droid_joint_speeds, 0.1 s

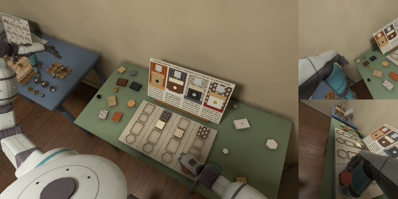R joints 79 71 -102 137 41 -37 21, 392 -154 42, 0 0 -100, 50 87 0, 55, tips 21 20 153, 34 95 155, 9 96 155. L joints 12 68 55 109 78 -106 1, 439 673 484, 0 0 -100, -100 0 0, 119, tips 21 14 152, 34 -129 154, 9 -130 154. Torso joints 521. Base. Camera 160 -197 1143, 41 35 -84, 49 -86 -13

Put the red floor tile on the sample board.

[0.22, 0.04, -0.12, 0.10, 0.06, -0.05, 0.09, 0.43, 0.000, 0.000, 0.000, 0.000, 0.000, 0.000, 0.000, 0.000, 0.000, -0.01, -0.01, -0.01, 0.00, -0.01, 0.00, 0.00, 0.00, 0.000, 0.000, 0.000, 0.000, 0.000, 0.000, 0.000, 0.000, 0.000, 0.004, 0.000, 0.000, 0.00]
